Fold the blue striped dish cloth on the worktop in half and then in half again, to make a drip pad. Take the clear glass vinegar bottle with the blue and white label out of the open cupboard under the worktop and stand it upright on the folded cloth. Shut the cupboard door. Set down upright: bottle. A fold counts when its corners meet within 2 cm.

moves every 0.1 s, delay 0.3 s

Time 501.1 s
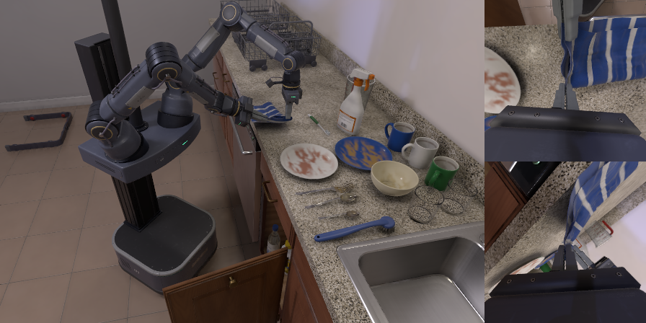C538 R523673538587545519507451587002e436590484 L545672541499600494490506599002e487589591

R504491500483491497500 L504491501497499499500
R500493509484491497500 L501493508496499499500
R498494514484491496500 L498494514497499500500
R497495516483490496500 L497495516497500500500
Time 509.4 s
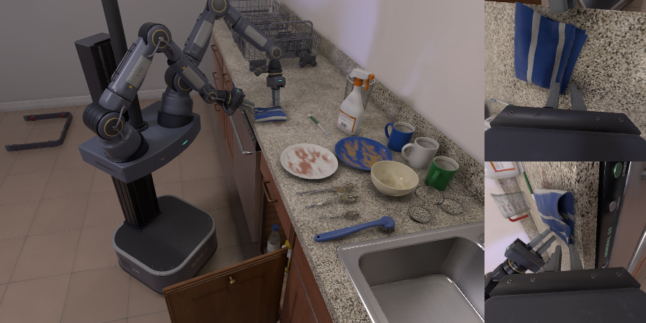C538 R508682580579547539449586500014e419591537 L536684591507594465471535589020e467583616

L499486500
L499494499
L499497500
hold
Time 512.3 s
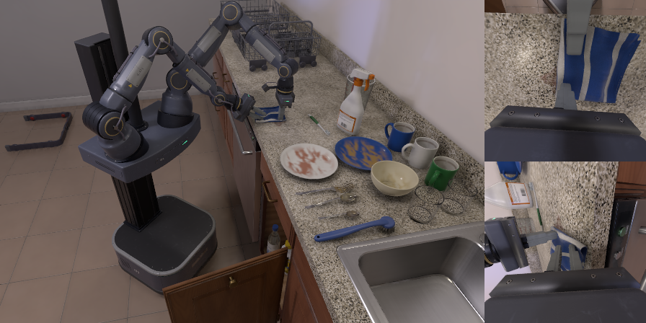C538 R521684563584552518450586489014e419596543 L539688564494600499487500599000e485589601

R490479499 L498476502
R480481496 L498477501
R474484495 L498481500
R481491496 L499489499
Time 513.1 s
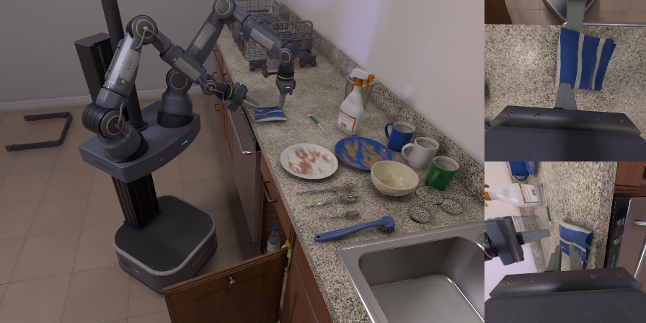C538 R512672562584551518450586489014e408587541 L539674565495600499487500599000e479584601

R494497489500502500500 L499497499503502500540
R491495477500504500500 L501494498506505500540
R486493463500507500500 L502491496510508500540
R482491452500509500500e490484483 L503489496513510500536
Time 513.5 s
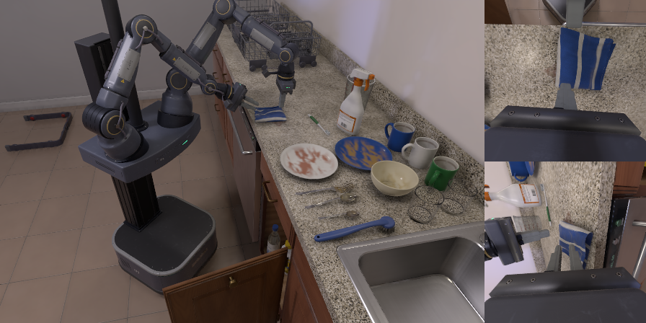C538 R512672561584551518450586489014e407586541 L539674565494600500487500599000e479584601

R480490447500510500500e488483480 L503488496514511500500
R480490445500510500500e488485482 L503487496515512500500
R480490446500510500500 L504487496515512500500
R480490446500510500500 L504487495515512501500
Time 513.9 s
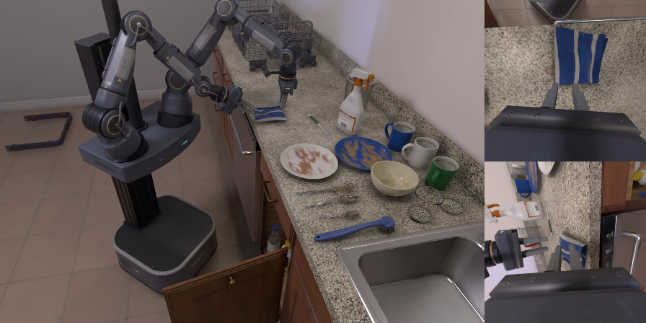C538 R505669542585552507449586496014e403580534 L540670563495598518501482598042e483585595

R480490445500510500500 L504486495515512501500
R480490446500510500500 L504486495514511500500
R479491446499511500500 L504486495514511500500
R479491446499511500500 L504486495515512500500
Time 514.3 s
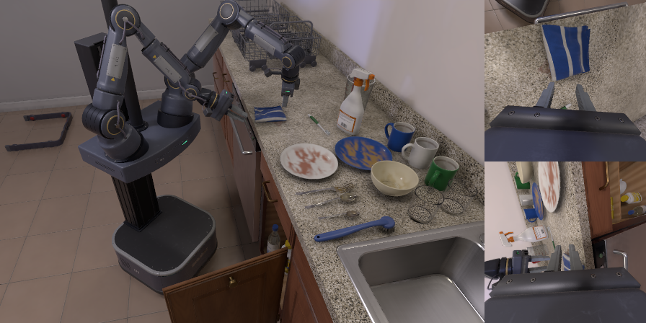C538 R497665519585552495448586503014e397573526 L543664562499592539518461590042e486587587

R479492445500511499500 L504486495515512500500
R478493445500512499500e491492479 L504486495515512500500
R477494445500513500500e491494482 L505485494515512500500
R477494446500513500500e492495485 L505485494515512500500
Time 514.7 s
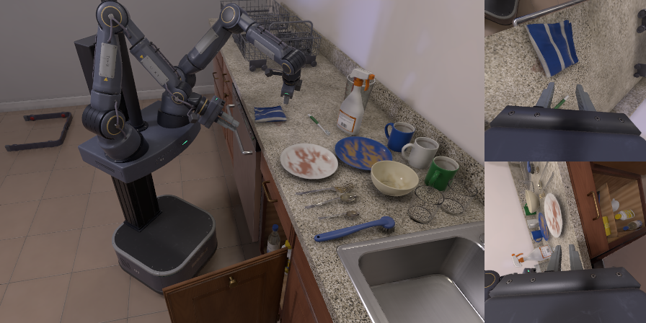C538 R489661497584552482450586511014e392569517 L545659560507582557533444576042e488588580

R477495445500514500500e495496486 L505485494515512500500
R476497445499515500500e497497487 L505486494515512501500
R475498445499515500500e499498488 L505485494515512501500
R475498446500515500500e501498488 L505485494514511500500
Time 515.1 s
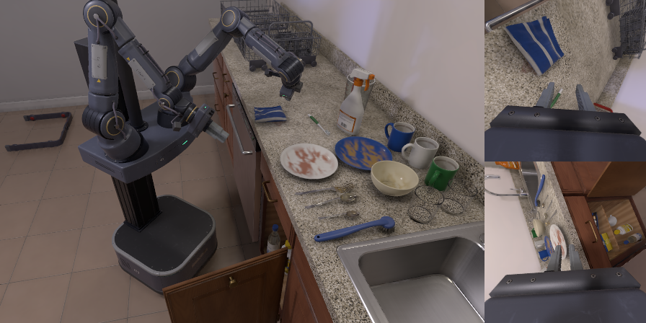C538 R481659476580552469452586519014e389566510 L547654558516570570543431559042e489589573

R476498447500515500500 L504485493514512500500e495498484
R477499450500514500500 L503486492514512501500e493497484
R480498459499512500500 L501486491515513502500e491496483
R486498471499509500500 L497488490514512503500e490494484
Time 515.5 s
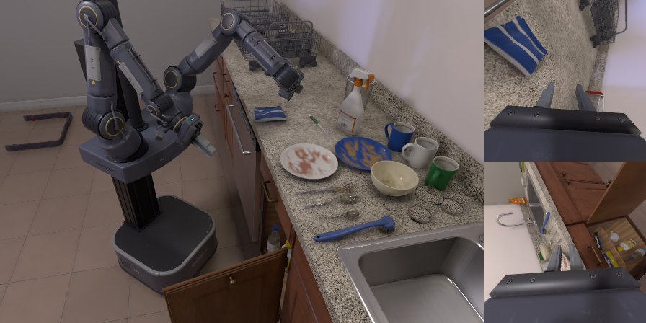C538 R471659453572552453457586529014e388565503 L550648555528554579552422535042e488589567

R492499486 L492490488513512505500
R497499495 L489492486512513506500
L485494485511513508500e489493491
L481496484510512509500e485491489
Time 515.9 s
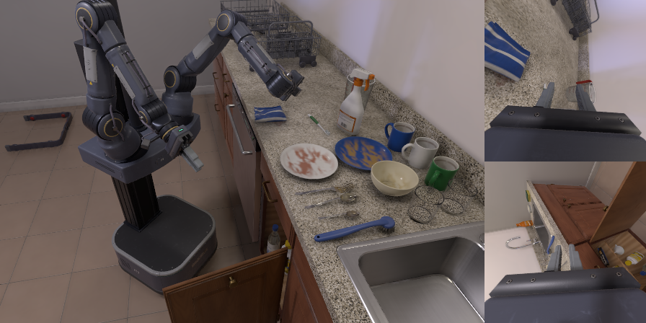C538 R464658438563552442461586534014e390565500 L550642551541539582559420508042e484587560

L477498483509511511500
L475499482509511512500e485493491
R499499501 L474500482509511512500e483492490
L473500481509511512500
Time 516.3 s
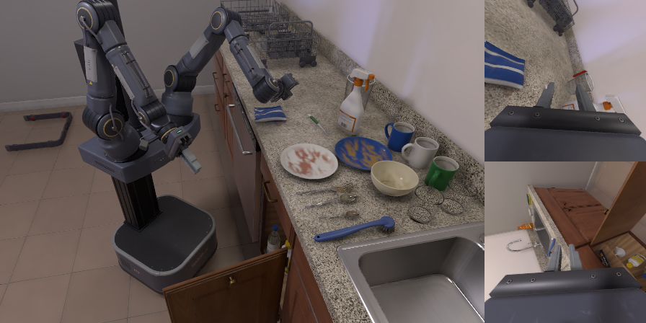C538 R464658437563551442461586534014e390565500 L543641544552532579568428484042e478583557

L472500481508511512500
L472501482508511512500e484493491
L473501482509511512500e483494490
L473501481509510512500
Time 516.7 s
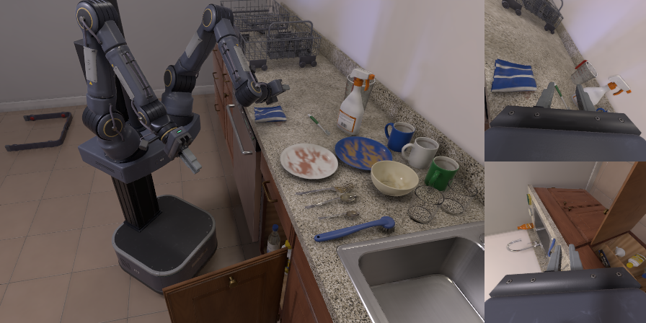C538 R464658437563551442462586534014e390565501 L533641536559532574575445464042e472580554

L473501481509510513500
L472501481509511513500e484495491
L473501482508511512500e483494491
L473501482508511512500
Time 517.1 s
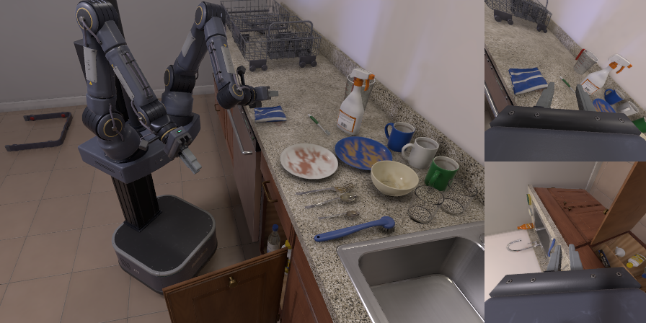C538 R464658437563551442461586534014e390565501 L521642528565534569576464446042e467578550

L473501482508510512500
L474502483508510511500e489499493
L479501486507509509500e487498494
L485500491505506507500e489498495
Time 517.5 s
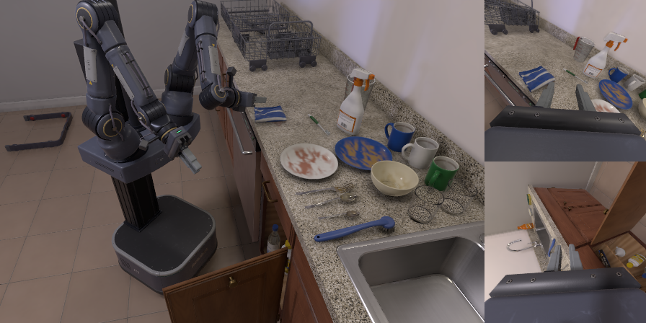C538 R464658437563551442462586534014e390565500 L510642520569538562571485431042e461576547

L492500496
hold
L500500501500500500500
L500499501
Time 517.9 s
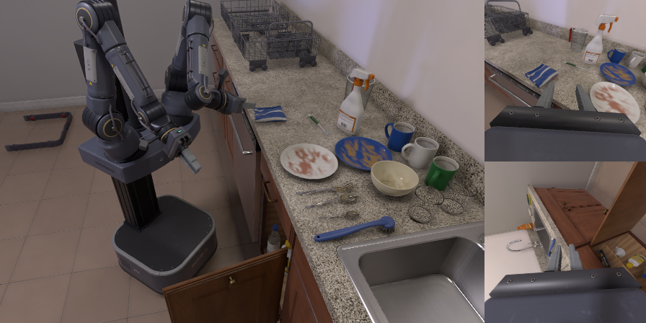C538 R464658437563551442462586534014e390565500 L503643514571541558563500423042e457576545

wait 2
L499499501
R500499502 L499499502
hold
R500499502
hold
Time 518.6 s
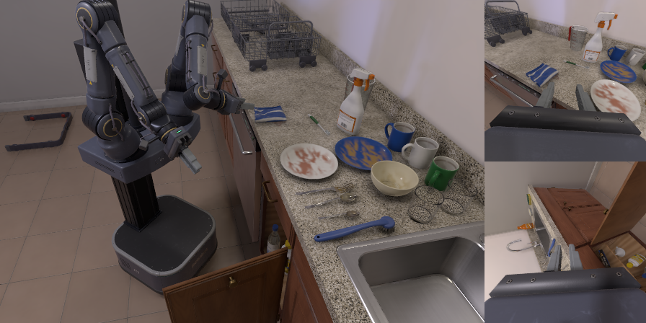C538 R464658437563551442461586534014e390565501 L503643514570541558563500423042e457576545

hold
R499500501 L500501501
R499502501e500503499 L500503501e500503500
R499506500e500507499 L499506501e500507500
R499509500e499511499 L499509501e500511501
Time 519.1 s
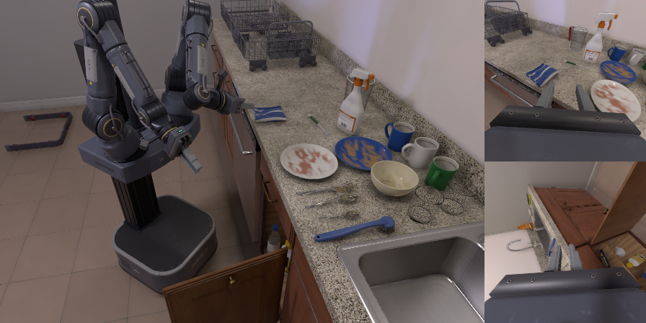C538 R464658438563551442461586534014e390565501 L502643514570541558563500423042e457576545

R499512501e500514500 L499512501e500513501
R500515501e500517500 L499515501e500516500
R500519501e501520500 L499519501e500520500
R499522500e502522499 L499522501e500522499
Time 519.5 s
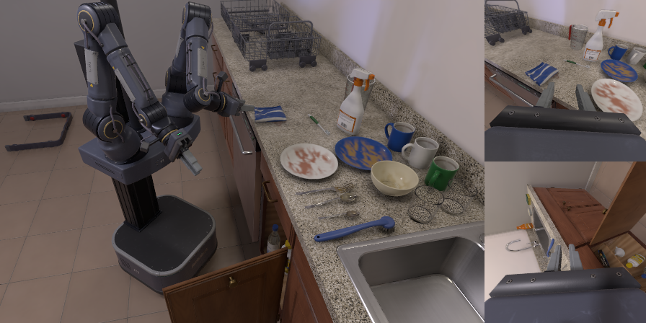C538 R464662438563551442461586534014e390569501 L503646514570541558563500423042e457580545

R499525501e504522498 L499525501e500523498
R499525501e505522497 L499525501e501523498
R499524501e504522498 L500523501e501522499
R499521501e501521499 L500521500e500521500
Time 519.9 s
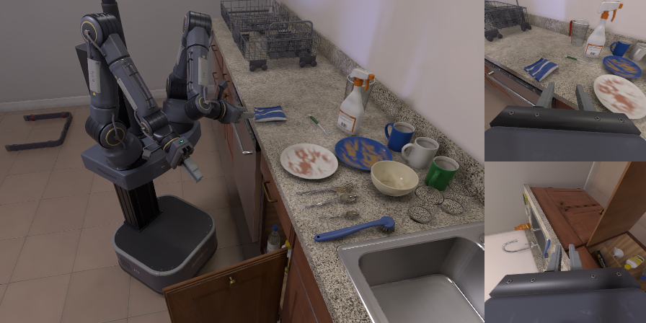C538 R464670438563551442462586534014e391578500 L502655514570541558563500423042e457588545

R499520501e499521500 L499520500e500521500
R499519501e499521500 L499520501e500521500
R500520500e500521500 L500520501e500520500
R500521500e501522500 L500521501e500522500
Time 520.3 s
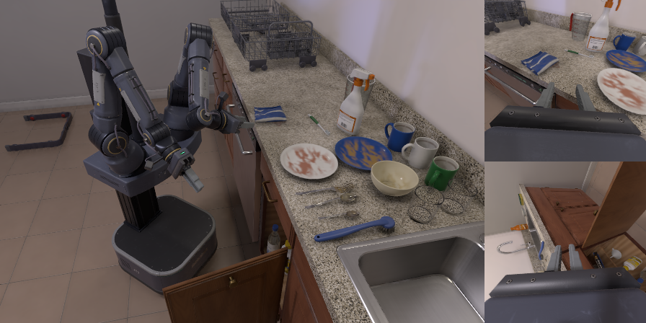C538 R464681438563551442462586534014e392587500 L503665514570541558563500423042e457598545

R499522501e501522500 L499522500e500523500
R499520501e500522500 L499521501e500522500
R499519501e499521500 L499519501e500520501
R500521501e501521499 L499520501e500521500
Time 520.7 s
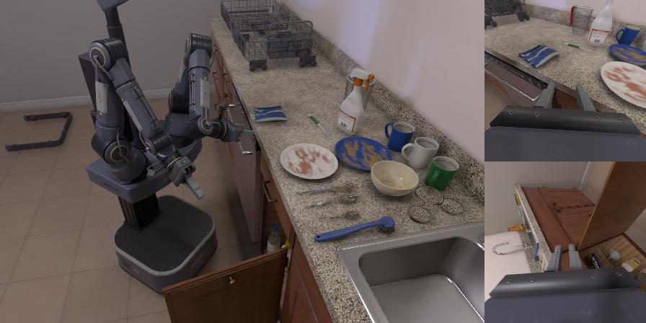C538 R464690438563551442461586534014e392596500 L503674514570541558563500423042e457607545

R499521501e501521500 L499520501e500521500
R499519500e500521500 L500520501e500521500
R499519501e499521500 L500520501e500522500
R500520501e500521500 L499520500e500521500
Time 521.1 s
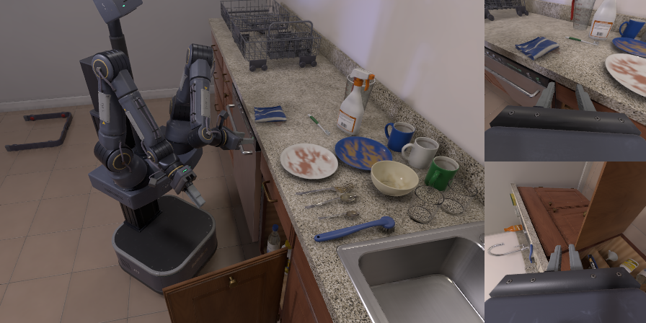C538 R464699438563551442461586534014e392605500 L502683514570541558563500423042e457615545

R500520500e500521500 L499519500e500521500
R499521500e501522500 L499521501e501522500
R499521501e500522500 L500521501e501522500
R499520501e500521500 L500520501e500521500
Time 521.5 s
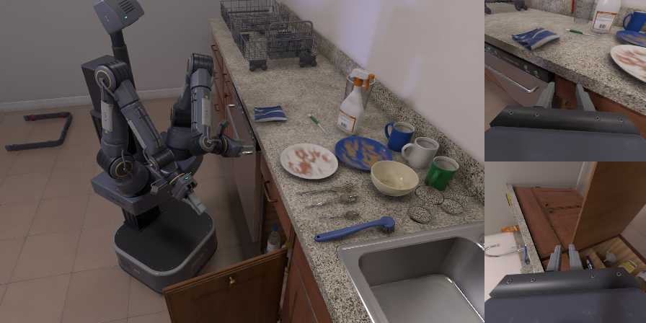C538 R464707438563551442461586534014e392614500 L502692514570541558563500423042e457624545

R500519501e500521500 L499520500e500521500
R500521500e501521499 L499522501e500521499
R499521500e501522500 L499521501e500522500
R499521501e501522500 L500521501e500522500
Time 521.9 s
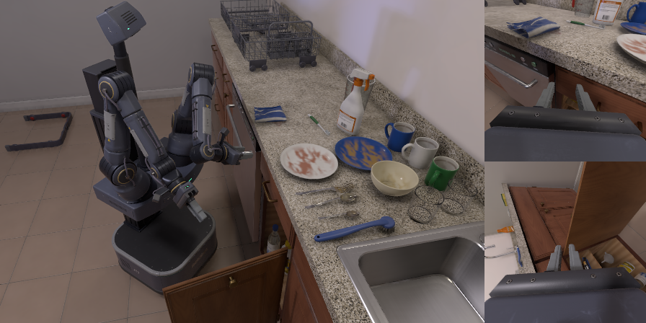C538 R464716438563551442462586534014e392623500 L503700514570541558564500423042e457633545

R499520501e500521500 L499520500e500521500
R500521501e501522499 L499522501e500522500
R500521500e501522500 L499521500e500522500
R499521501e500522500 L500521501e500522500
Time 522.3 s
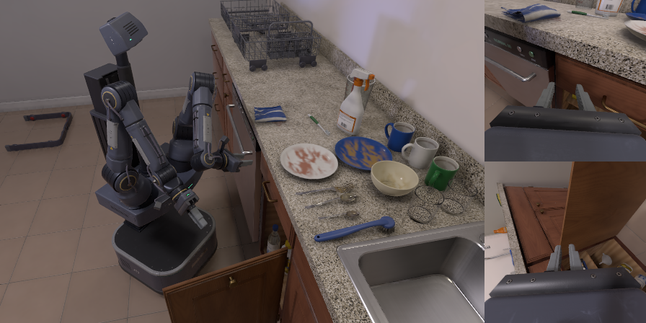C538 R464725438563551442462586534014e392632500 L503710515570541558564500423042e457642545

R499521501e500522500 L500521500e500522500
R499520501e499521500 L499520501e500521500
R500520500e500521500 L499520501e500521500
R500520500e500522500 L499520501e500521500
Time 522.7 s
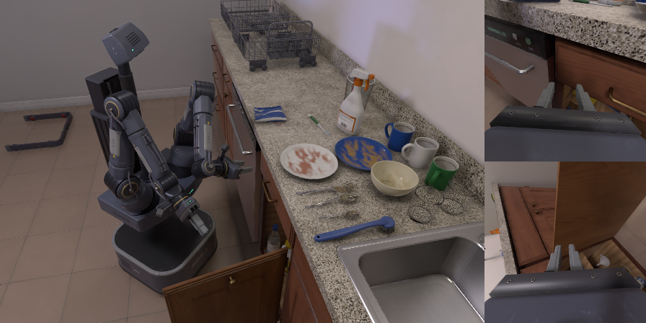C538 R464736438563551442462586534014e392641500 L503720514570541558564500423042e457652545

R500521500e501522500 L500522500e500522500
R499521501e500521500 L500521500e501522500
R499520501e499522500 L500520501e500522500
R499520501e499522501 L499520501e500521501
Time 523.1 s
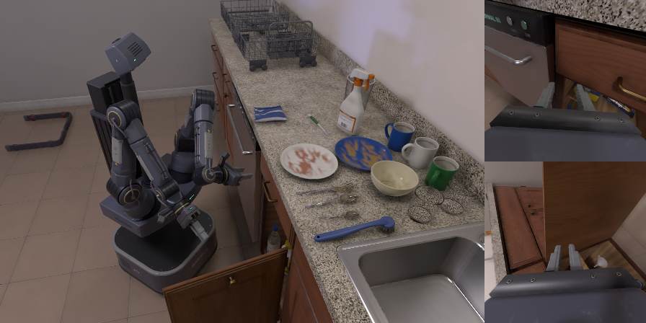C538 R464743438563551442461586534014e392650500 L502728515570541558563500423042e457660545

R500519500e499521501 L499519501e500521501
R500517500e497521502 L500518500e500521501
R500513501e494519503 L500514500e499518502
R499510501e497514502 L499510501e499513502
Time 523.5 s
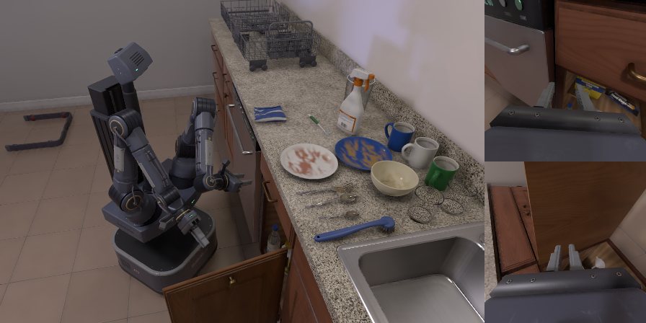C538 R464752438563551442462586534014e392659500 L502737515570541558563500423042e457669545

R499507500e500508501 L499506501e500508501
Re502504500 L499504500
R500501501 L500502500
hold
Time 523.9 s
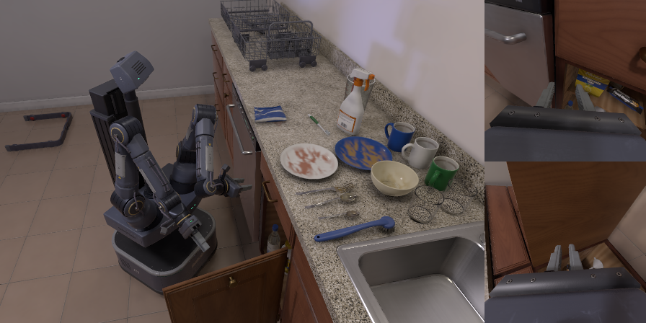C538 R464758438563551442462586534014e390665501 L502742515570541558563500423042e456675546

hold
hold
L503510499500499500500
L508521498500498500500
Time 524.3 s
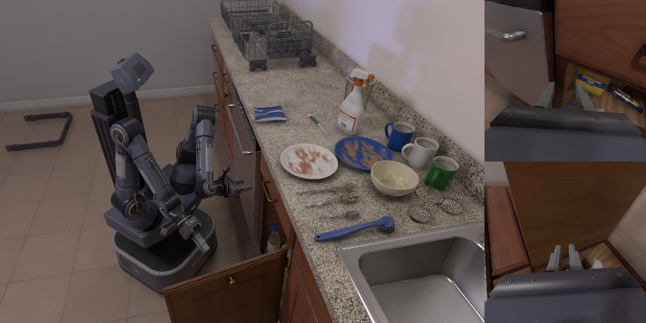C538 R464758438563551442462586534014e390665501 L503743514570541558564500423042e457676546

L515534496500497499500
L519542494500497499500
L520548493500497499500
L520548494500496499500
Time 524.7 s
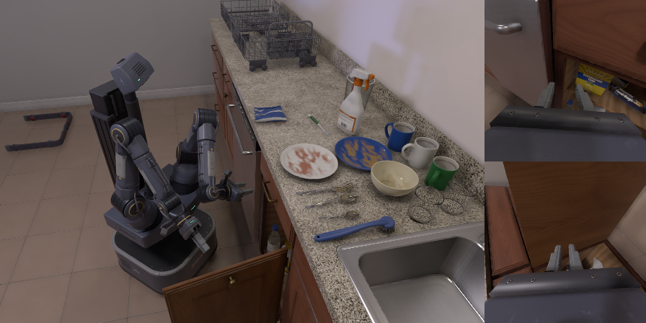C538 R464758438563551442461586534014e390665501 L506750513569540560565500424042e459679540

L521549494500496500500
L521549493500496500500
L521548492500497499500
L521548491500498499500
